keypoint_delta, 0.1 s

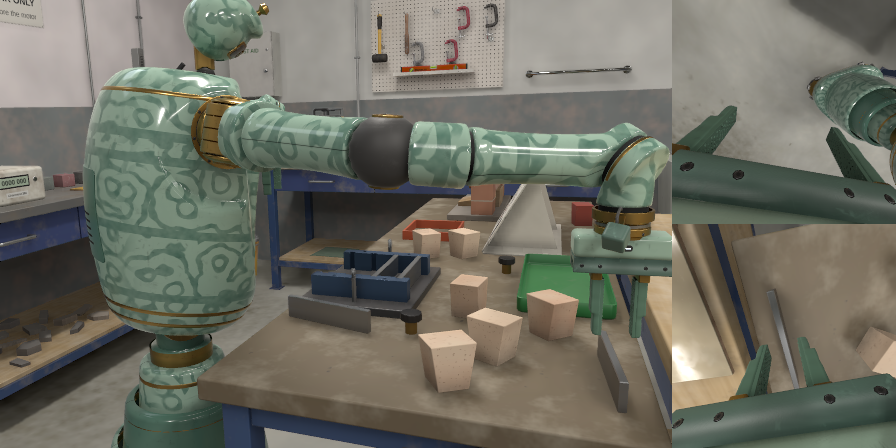R 348 281 701, 0 100 0, -96 0 29, 34. L -184 208 1612, 1 100 -1, -13 0 -99, 110. Base. Camera 368, -1 19 98, 100 3 0

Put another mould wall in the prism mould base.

R503525505501499500501500499 L500500500 B500500500
